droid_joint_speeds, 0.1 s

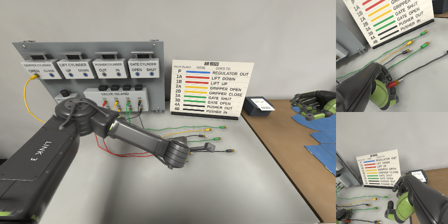R joints 124 102 -103 97 -56 63 -158, 412 -438 1087, 15 77 -62, 98 -18 1, 15, tips 17 25 106, 17 68 107, 6 43 74, -10 40 66, -21 39 59. L joints 90 8 -108 115 -138 78 -57, 397 -87 845, 1 -22 -98, -100 -1 0, 8, tips 18 -31 106, 18 -63 107, 6 -43 74, -10 -40 66, -21 -39 59. Torso joints 367. Base. Camera 106 -5 1345, 76 -1 -65, -2 -100 0

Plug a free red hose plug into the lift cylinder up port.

[0.00, 0.00, 0.00, 0.00, 0.00, 0.00, 0.00, 0.84, 0.000, 0.000, 0.000, 0.000, 0.000, 0.000, 0.000, 0.000, 0.000, 0.000, 0.000, 0.000, 0.000, 0.000, 0.000, 0.00, 0.00, 0.00, 0.00, 0.00, 0.00, 0.00, 1.00, 0.010, -0.076, -0.031, 0.020, 0.065, -0.034, 0.000, 0.000, 0.000, 0.000, 0.010, -0.010, 0.000, 0.000, 0.000, 0.000, 0.000, 0.000, 0.00]
